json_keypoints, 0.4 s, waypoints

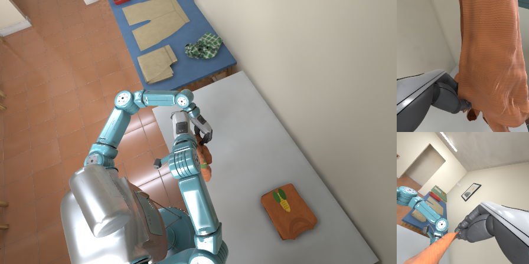R 439 98 1432, 20 45 -87, 35 80 49, 0, tips 12 43 125, 21 47 124, 5 51 126. L 500 142 1129, -30 -29 -91, -55 83 -8, 0, tips 15 -37 125, 22 -49 125, 4 -47 125. Base. Camera 374 -310 2118, 12 46 -88, 87 -47 -12
{"right": {"points": [415.6, 44.3, 1536.2, 435.9, 90.5, 1426.9, 442.9, 106.4, 1436.7], "thumb": [12.5, 42.7, 124.7], "index": [21.3, 46.8, 124.5], "middle": [5.2, 51.4, 125.6]}, "left": {"points": [535.8, 176.4, 1238.7, 494.5, 150.3, 1128.6, 505.5, 133.7, 1130.2], "thumb": [14.7, -37.3, 125.2], "index": [21.8, -49.0, 125.2], "middle": [3.9, -46.8, 125.0]}, "base": [0.0, 0.0, 0.000]}

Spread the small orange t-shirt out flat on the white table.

{"right": {"points": [413.1, 36.6, 1534.7, 435.7, 82.1, 1425.5, 443.4, 98.0, 1435.7], "thumb": [20.6, 81.2, 102.7], "index": [17.3, 23.2, 111.2], "middle": [5.2, 36.4, 117.9]}, "left": {"points": [541.6, 186.2, 1245.0, 502.4, 156.9, 1134.9, 514.1, 140.8, 1136.9], "thumb": [20.9, -78.4, 103.5], "index": [17.0, -22.0, 110.5], "middle": [5.5, -34.4, 117.1]}}
